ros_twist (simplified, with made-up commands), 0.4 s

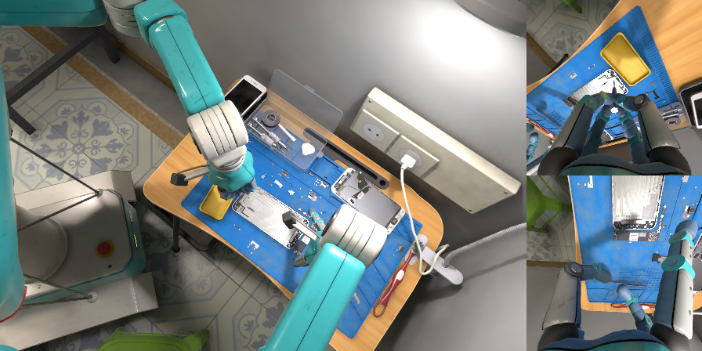R 640 -271 80, 0 0 -100, 99 -14 0, 16, tips 0 -15 111, 93 0 111, 0 14 111, -95 0 110. L 528 -90 100, 9 -6 -99, -73 68 -11, 3, tips 0 8 123, 8 0 123, 0 -8 123, -9 0 124. Base. Camera 474 -329 785, 15 33 -93, 95 -30 5

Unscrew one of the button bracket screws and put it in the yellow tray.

right_twist: {linear: {x: 0.000, y: 0.000, z: 0.000}, angular: {x: 0.00, y: 0.00, z: 0.00}}
right_gripper: {position: 0.016}
right_thumb: {thumb_x: 0.000, thumb_y: 0.000, thumb_z: 0.000}
right_index: {index_x: 0.000, index_y: 0.000, index_z: 0.000}
right_middle: {middle_x: 0.000, middle_y: 0.000, middle_z: 0.000}
right_ring: {ring_x: 0.000, ring_y: 0.000, ring_z: 0.000}
left_twist: {linear: {x: 0.000, y: 0.000, z: 0.000}, angular: {x: 0.00, y: 0.00, z: 0.00}}
left_gripper: {position: 0.000}
left_thumb: {thumb_x: 0.000, thumb_y: 0.003, thumb_z: 0.001}
left_index: {index_x: 0.004, index_y: 0.000, index_z: 0.003}
left_middle: {middle_x: 0.000, middle_y: -0.004, middle_z: 0.003}
left_ring: {ring_x: -0.004, ring_y: 0.000, ring_z: 0.003}
cmd_vel: {linear: {x: 0.000, y: 0.000}, angular: {z: 0.000}}
